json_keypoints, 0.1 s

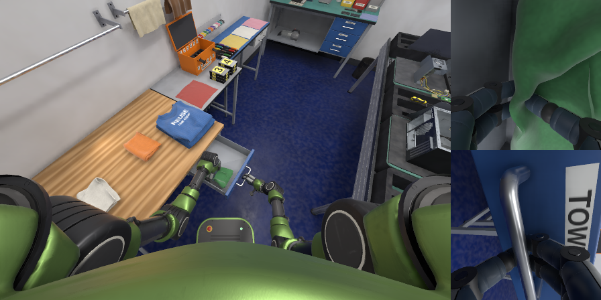R 444 -126 723, 63 71 -31, 21 23 95, 0, tips 0 -5 141, 12 -5 142, -12 -3 143. L 432 85 732, -36 16 -92, 79 -48 -39, 3, tips 0 8 140, 12 -13 146, -12 -12 145. Base. Head 0 60. Camera 100 0 1681, 50 0 -87, 0 -100 0
{"right": {"points": [368.1, -211.3, 759.6, 441.6, -128.0, 713.2, 445.7, -123.4, 732.2], "thumb": [0.0, -4.8, 141.3], "index": [11.5, -4.7, 142.3], "middle": [-11.5, -3.0, 143.1]}, "left": {"points": [474.6, 65.9, 842.5, 440.8, 79.1, 727.5, 422.4, 90.3, 736.6], "thumb": [0.0, 7.8, 140.4], "index": [11.5, -13.3, 145.6], "middle": [-11.5, -12.0, 145.3]}, "base": [0.0, 0.0, 0.000], "head": [-0.002, 1.049]}

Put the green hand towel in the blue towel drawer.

{"right": {"points": [367.5, -212.4, 760.8, 441.0, -129.3, 714.1, 445.1, -124.7, 733.1], "thumb": [0.0, 18.6, 125.3], "index": [11.5, -21.0, 131.6], "middle": [-11.5, -20.4, 131.4]}, "left": {"points": [474.1, 65.3, 839.7, 432.6, 84.1, 728.2, 417.3, 93.3, 737.2], "thumb": [0.0, -14.6, 126.9], "index": [11.5, 10.7, 133.6], "middle": [-11.5, 9.4, 134.8]}}
